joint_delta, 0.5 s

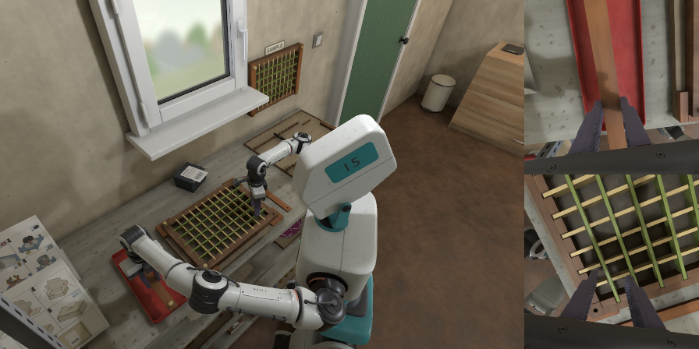R joints 78 56 -70 124 -91 102 36, 371 -226 88, 0 0 -100, 51 -86 0, 46. L joints 108 16 -125 48 -57 82 -6, 620 208 111, 0 0 -100, -50 -87 0, 29. Torso joints 314. Base. Camera 136 623 1147, 17 -70 -69, -96 -26 2

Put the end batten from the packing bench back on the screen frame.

R479619523546518482636500 L501500500502500500501471 B500500500
